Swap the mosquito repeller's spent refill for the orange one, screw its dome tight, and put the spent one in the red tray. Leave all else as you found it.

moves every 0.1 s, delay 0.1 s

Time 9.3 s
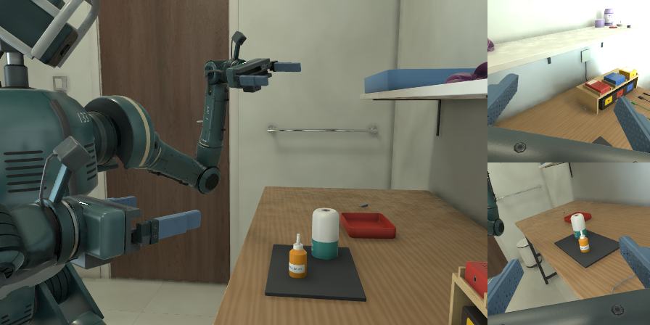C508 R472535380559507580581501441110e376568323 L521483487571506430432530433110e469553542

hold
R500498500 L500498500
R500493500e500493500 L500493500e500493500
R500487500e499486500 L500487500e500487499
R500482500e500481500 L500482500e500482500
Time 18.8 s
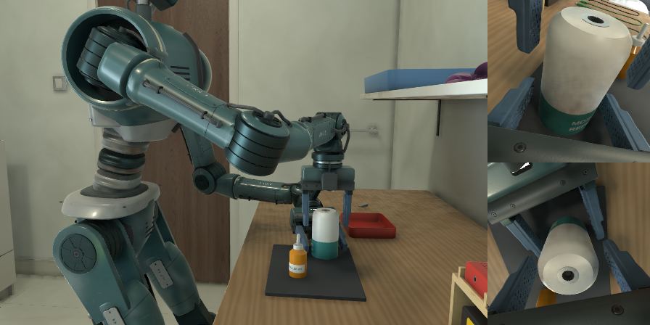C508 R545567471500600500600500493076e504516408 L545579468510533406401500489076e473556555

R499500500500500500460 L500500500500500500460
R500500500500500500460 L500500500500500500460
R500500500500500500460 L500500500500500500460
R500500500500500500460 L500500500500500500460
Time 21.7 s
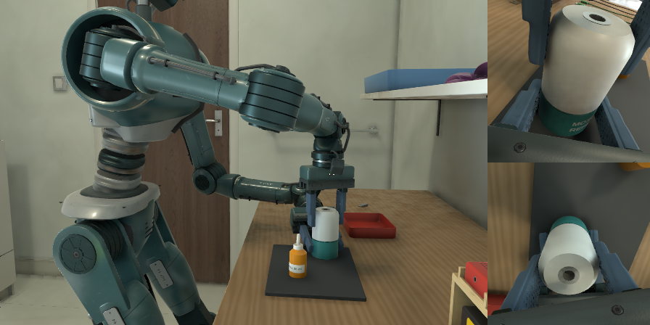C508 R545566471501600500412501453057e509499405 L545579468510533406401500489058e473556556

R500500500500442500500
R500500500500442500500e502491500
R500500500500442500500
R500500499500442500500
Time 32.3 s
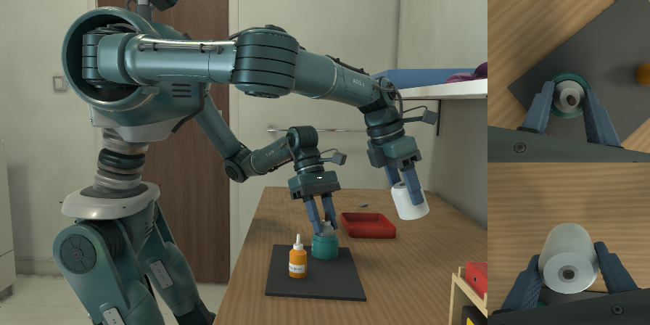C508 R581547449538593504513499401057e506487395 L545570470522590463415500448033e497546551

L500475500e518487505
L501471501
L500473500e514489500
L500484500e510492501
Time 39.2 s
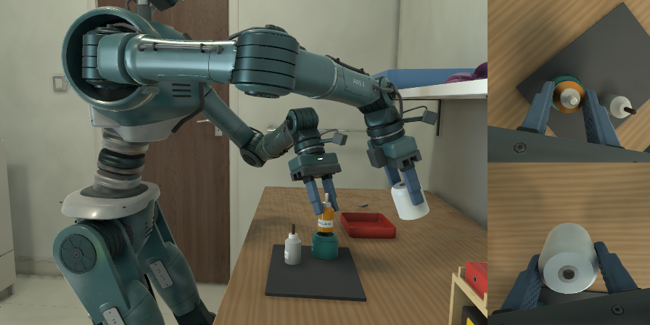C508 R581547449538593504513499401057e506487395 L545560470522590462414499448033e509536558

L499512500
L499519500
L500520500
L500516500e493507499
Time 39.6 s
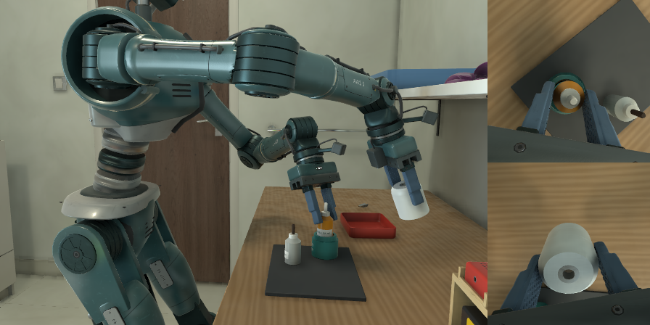C508 R581547449538593504513499401057e506487395 L545567470522590462414499448033e507538558

L500511500
L500506500500500500510
L500502500500500500507
hold
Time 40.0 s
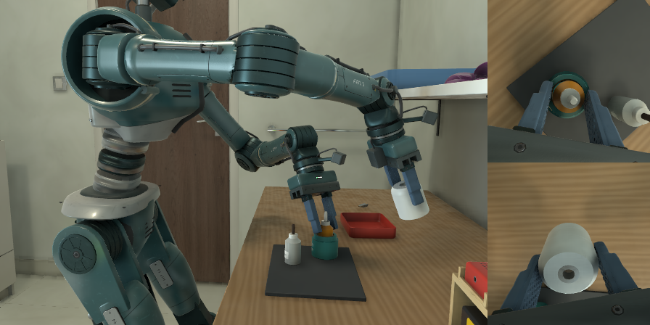C508 R581547449538593504513499401057e506487395 L545570470522590462414499448041e505539558

hold
L500500500500500500536
L500497500
L500494500
L500495500
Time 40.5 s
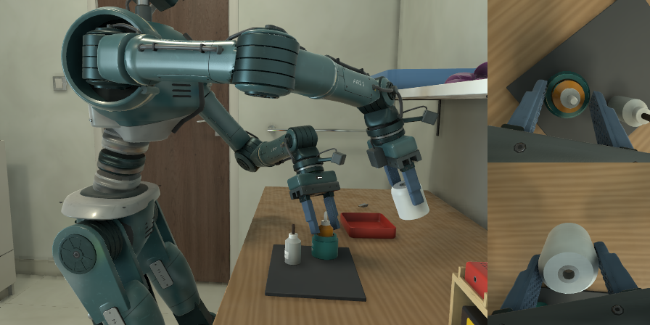C508 R581547449538593504513499401057e506487395 L545569470522590462414499448059e505539558

hold
hold
hold
L501503499494503497500
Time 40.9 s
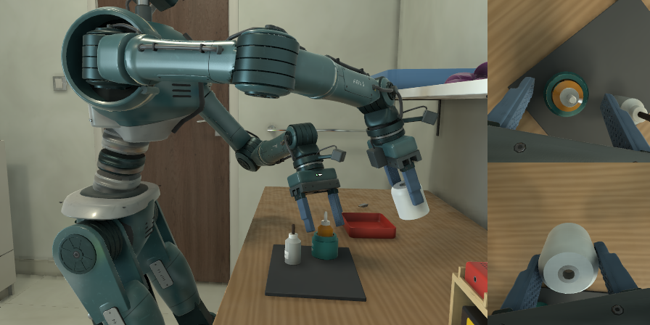C508 R581547449538593504513499401057e506487395 L545569470522590462414499448076e506539558

R498500501500499500500 L502507498487507493500
R489500507499495503500 L501511498481511490500
R479501513498490507500 L500512497476514488500
R470501518498485511500 L499511498474514489500
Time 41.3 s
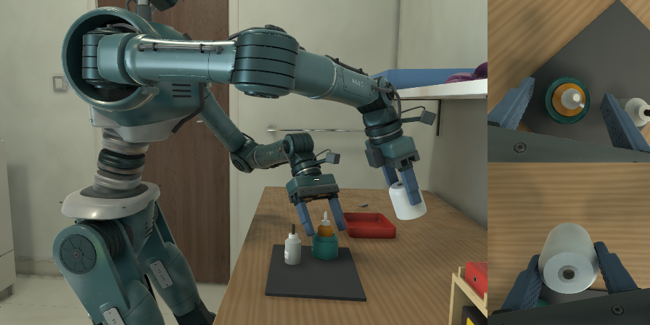C508 R578547451534594505518499402057e506487395 L545572469525576440408499460076e497542570

R464501521497482513500 L499510498474513491500
R464500521496482512500 L500508498478511493500e492498516
R465500520495483511500 L501506500482509495500e490504504
R466501519495483511500 L500506500484508496500
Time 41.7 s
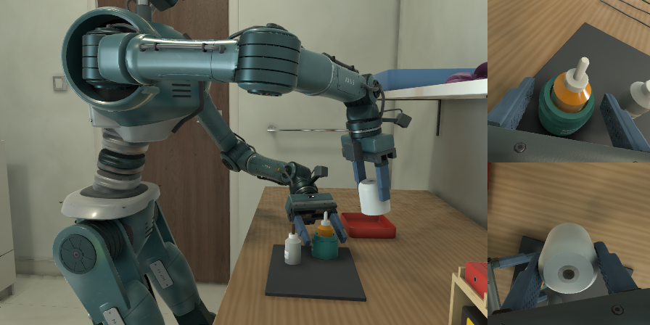C508 R565547459518598507541499409057e507486397 L545576468521550416403500476076e493542577

R468501518495484510500 L499507499488505497500
R471501516495487508500 L499507499493502498460
R475504514497492505500e505498510 L499504500497501499460
R479509513 L500501500500501500460
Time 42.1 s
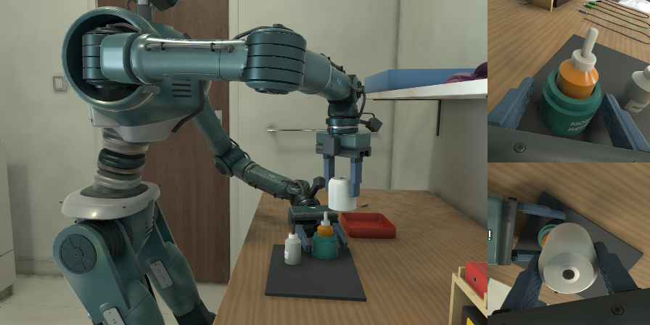C508 R550548467502600501561500421057e510485402 L545579468516533407401500483073e488546575

R487517508 L500500499500500500460
R495525503 L500500499500500500490
R499528500 L499500500500500500490
R500527500 L500500500500500500490
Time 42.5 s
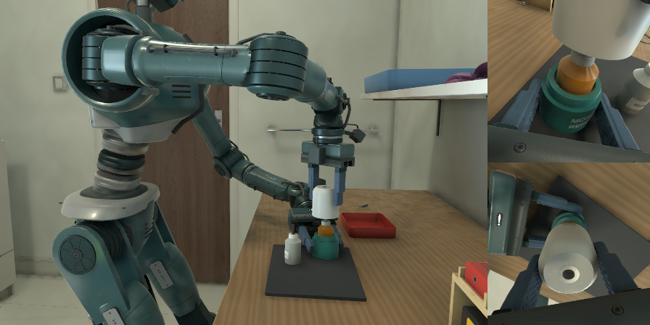C508 R544557471500600500563500423057e511490404 L545579468515533407401500484057e487547575

R500517500
R500506500
hold
hold
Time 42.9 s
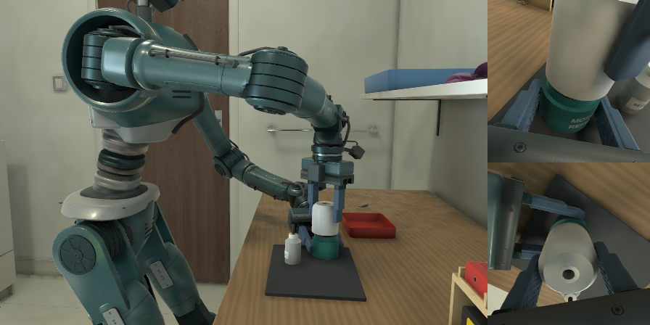C508 R544563471500600500563500422057e510493405 L545579468515533407401500484057e487547575

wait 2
R501500500
R502502501
R501505501
R500507500500504500500
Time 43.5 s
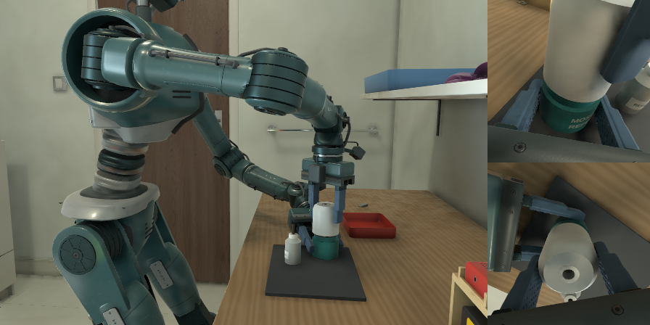C508 R545564471500600500563500423057e511493405 L545579468515533407401500484057e487547575

R501505500500524500500
R500504500500546500500e499503500
R499504500500557501500e499504500
R499504500500558501500e499505500
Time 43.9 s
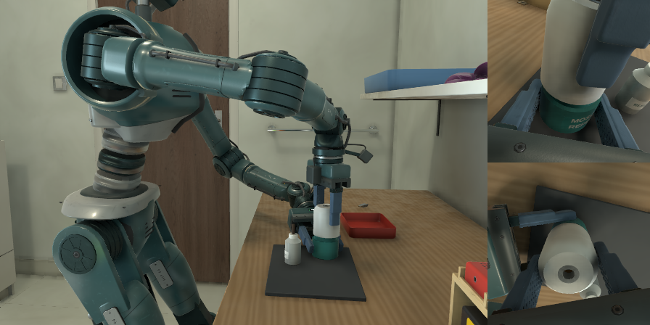C508 R545564471501600500510500401057e510494406 L545579469515533407401500484057e487547574

R499504500500559500500
R499504500500559500500
R499505500501559500500
R499505500501560500500
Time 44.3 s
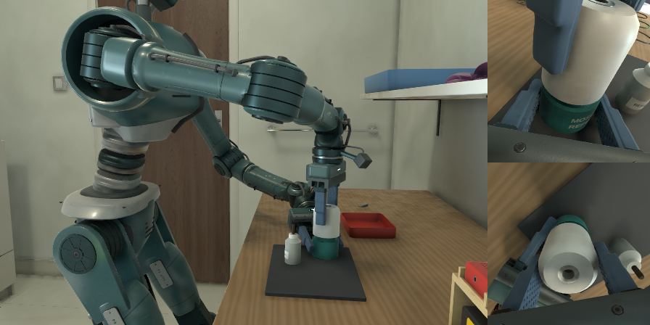C508 R545564471500600500438500422057e510496406 L545579469515533407401500484057e487547574

R499505500501559500500e498507499
R498505500501559500500e498506499
R498505501501559500500e497508498
R499505501501559500500e497510499
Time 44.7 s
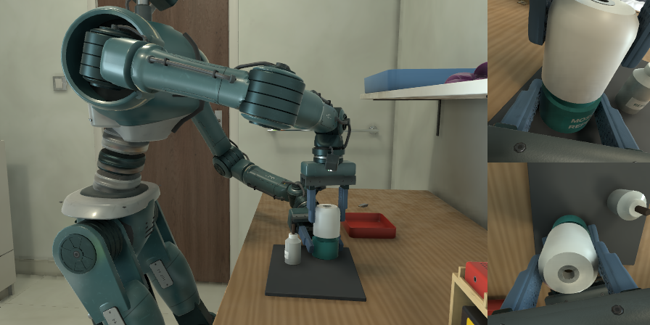C508 R545565471501600500401501511057e509499405 L545579469515533407401500484057e487547574

R500504500500558500500e497510500
R500501500500558500500e497508499
R500501500500558500500
R500501500500557500500
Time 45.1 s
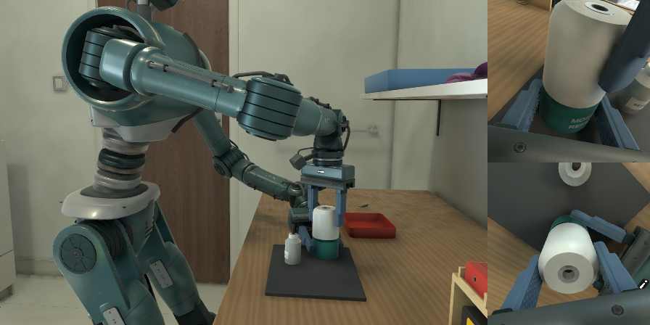C508 R545565471501600500447501585057e508503405 L545579469515533407401500484057e487547574

R500501501501558500500
R499501501501558500500e498507501
R499501501501558500500
R500501501501558500500
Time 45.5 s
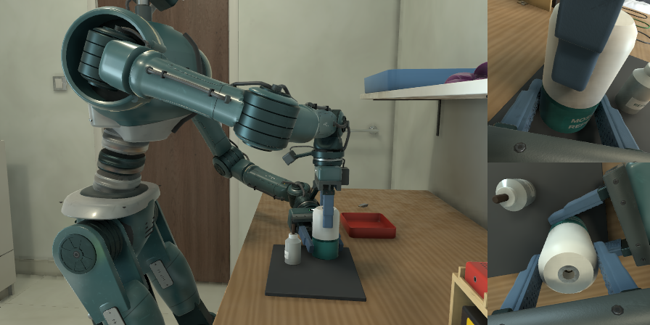C508 R545565471501600500521500598057e507506406 L545579469515533407401500484057e487547574

R500501501501557500500
R500501501501558500500e497510502
R500501502501559500500
R500501502501555500500
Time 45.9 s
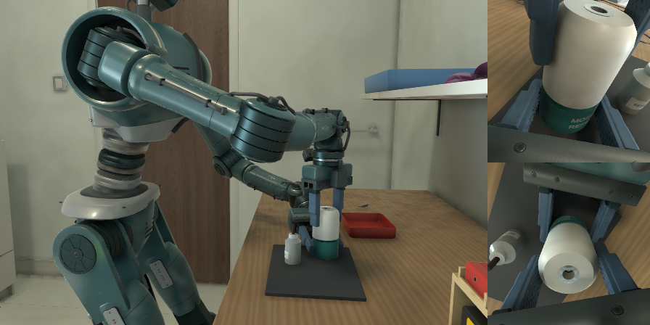C508 R545566471500600499594500534057e505512407 L545579469515533407401500484057e487547574

R500501502501536500500
R500501502501518500513
hold
hold
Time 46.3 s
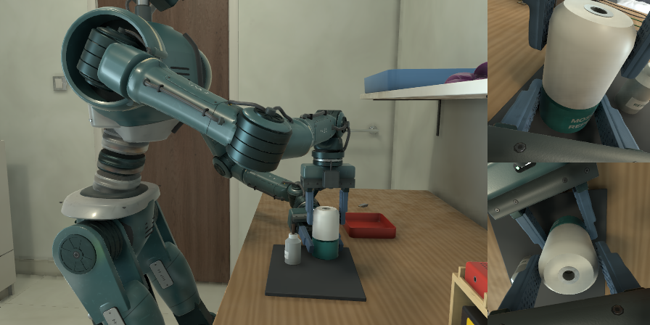C508 R545566471500600500600500499069e504515407 L545579469515533407401500484057e487547574

R500500500500500500500
R500500499500496500500
R500500500500475500500e503492498
R500500500500454499500
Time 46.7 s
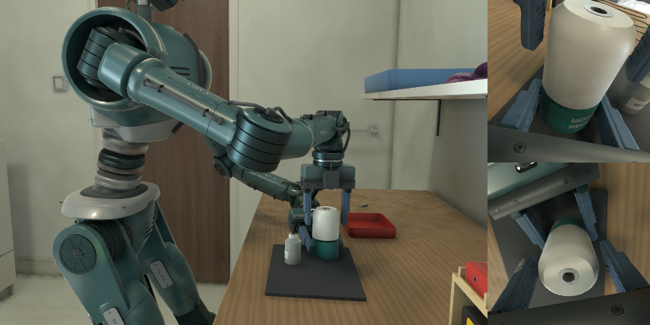C508 R545566471500600500600500507070e504514407 L545579469515533407401500484057e487547574

R500500499500444499500
R500500499500442500500
R501499500500443500500e504488498
R500500500500443500500
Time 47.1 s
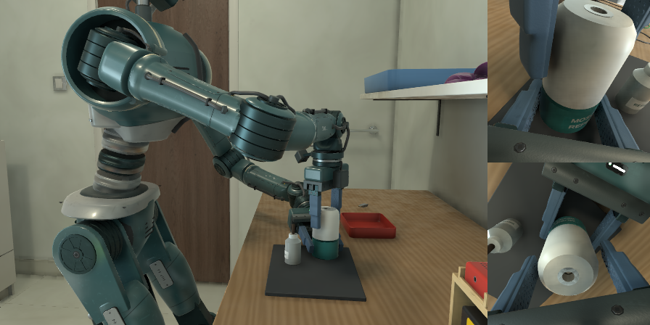C508 R545566471501600500552499585070e506509406 L545579469515533407401500484057e487547574

R500500500500442500500
R499500500500442500500
R500500500500442500500e504489500
R500500500500442500500
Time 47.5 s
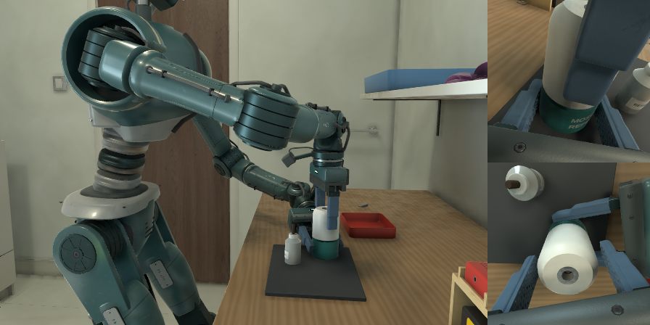C508 R545566471501600500466500594070e508505405 L545579469515533407401500484057e487547574

R501500500500443500500
R500500500500443500500
R500500500500442500500e503490500
R500500500500441499500
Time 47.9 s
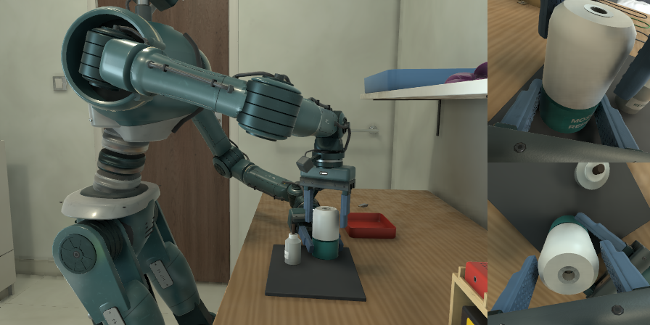C508 R545566471500600501406500534070e509501405 L545579469515533407401500484057e487547574

R500500500500441499500
R500500499500447500500
R500500499500467500500
R500500500500488500500
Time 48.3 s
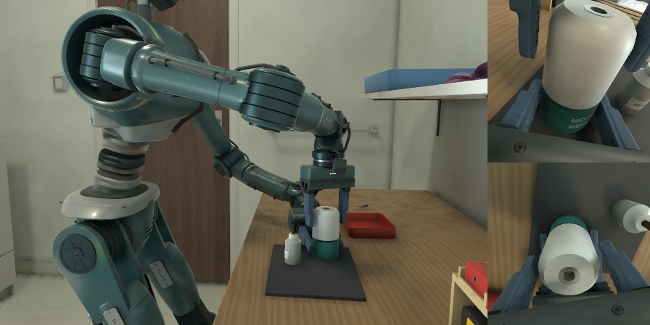C508 R545566471500600500408501462070e509499405 L545579469515533407401500484057e487547574

hold
hold
R500499501500477500500
R499499501500454500500e502493501
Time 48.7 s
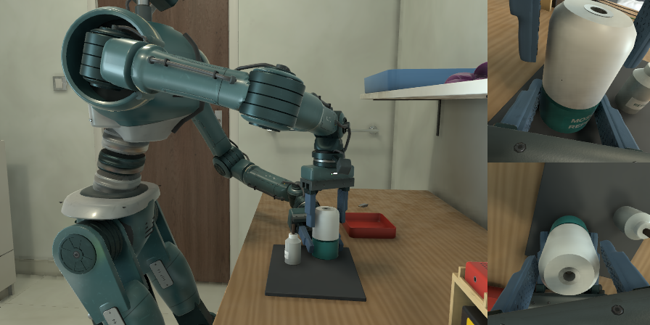C508 R545566471500600500415500447070e509499405 L545579469515533407401500484057e487547574

R499499500500447500500
R500500500500446500500
R500500500500446500500e502493501
R500500500500446499500
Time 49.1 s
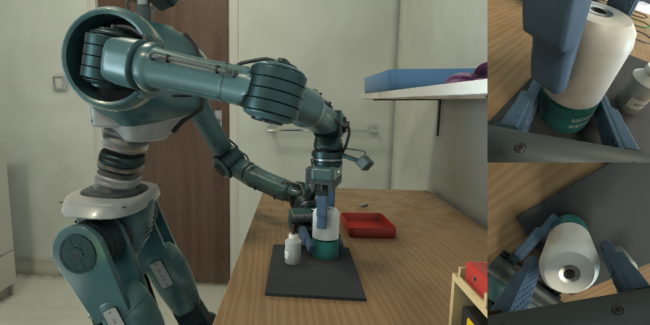C508 R545566471500600500481500402070e510496406 L545579469515533407401500484057e487547574

R500500500500445499500
R500500499500446500500
R501500500500445500500
R501500500500449500460e501493500
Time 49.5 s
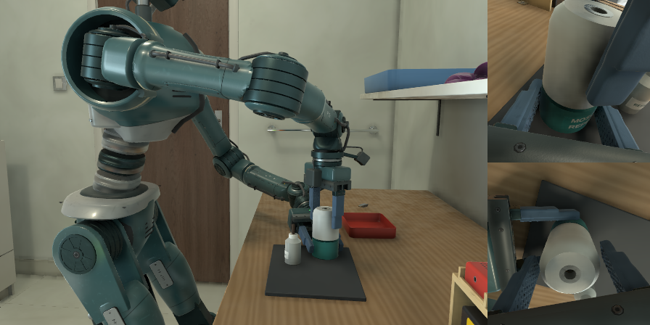C508 R545566471501600500560499420070e511494406 L545579469515533407401500484057e487547574

R500500500500469500460
R500500500500489500460
R500500500500498500460
R499500500500500500490
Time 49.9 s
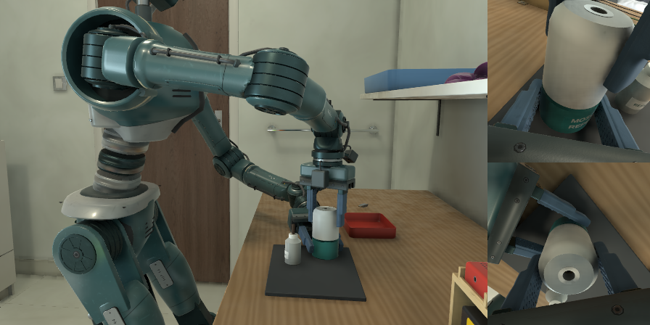C508 R545566471501600500580499440056e511493406 L545579469515533407401500484057e487547574

R499500500500500500490
R500500500500504501490
R500500500500525501500
R499500501500547500500
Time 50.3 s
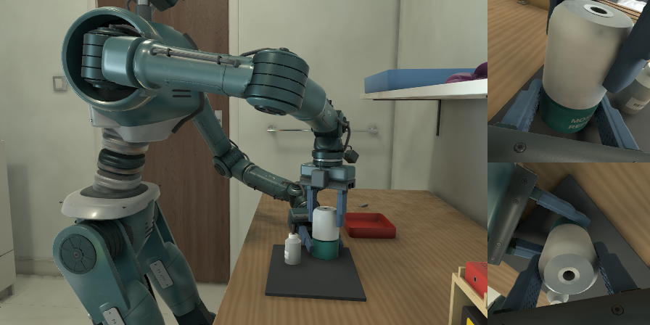C508 R545566471501600500575499434056e511493406 L545579469515533407401500484057e487547574

R499500501500556500500
R499500500501558500500e499503499
R499500501501558500500
R500500501501558501500
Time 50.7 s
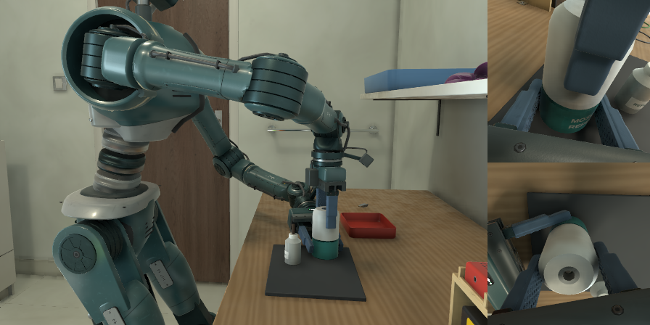C508 R545566471501600500490500401056e510495406 L545579469515533407401501484057e487547574

R500500501501558501500
R499500501501558500500e499504499
R499500501500558500500
R500500501501558500500 L500500499
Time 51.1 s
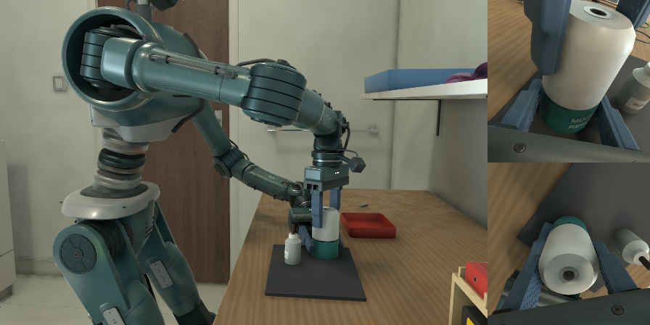C508 R545566471501600500417501445056e510498406 L545579469515533407401501484057e487547574

R500500501501558500500
R500500501501557500500e499506501
R500500501501557500500
R500500501501557500500
